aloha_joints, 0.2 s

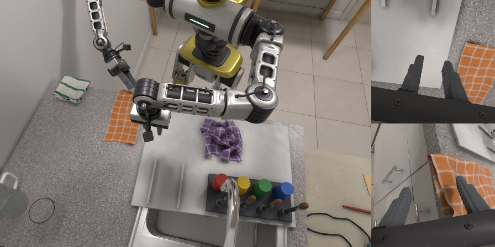R joints 80 89 -120 125 -23 25 -166, 311 -188 173, 27 85 -46, 61 22 76, 68. L joints 97 19 -88 82 96 -96 -97, 481 52 302, 0 0 -100, 34 -94 0, 30. Torso joints 428. Base. Camera 730 300 1011, -41 -22 -89, -52 85 3
[1.701, 0.329, -1.530, 1.434, 1.679, -1.669, -1.687, 0.27, 1.389, 1.552, -2.094, 2.189, -0.406, 0.438, -2.901, 0.62, 0.428, 0.000, 0.000, 0.000]

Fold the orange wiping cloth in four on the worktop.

[1.701, 0.329, -1.530, 1.433, 1.679, -1.669, -1.688, 0.27, 1.391, 1.484, -2.079, 2.173, -0.393, 0.396, -2.873, 0.62, 0.428, 0.000, 0.000, 0.000]
